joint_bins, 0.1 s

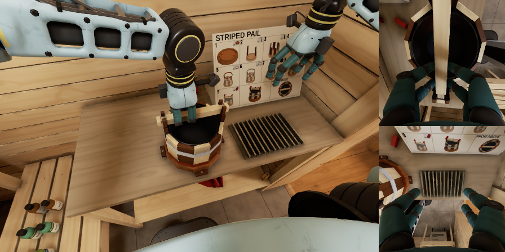R joints 108 78 -87 102 -82 109 -64, 424 -400 1071, 0 0 -100, 0 -100 0, 80, tips 19 -48 131, 19 48 131, -19 48 131, -19 -48 131. L joints 126 -1 -113 90 124 -70 78, 406 -76 1012, 8 0 -100, -100 0 -8, 16, tips 18 16 130, 19 -17 131, -19 -17 131, -19 15 130. Torso joints 673. Base. Head -15 54. Camera 123 -21 1363, 56 -15 -81, -26 -96 0

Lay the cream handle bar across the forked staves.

128 128 128 128 128 128 128 127 128 131 128 128 126 128 128 125 128 128 131 128 128 128 128 128 128 128 128 6 128 133 130 128 120 131 128 121 131 128 135 131 128 128 128 128 128 128
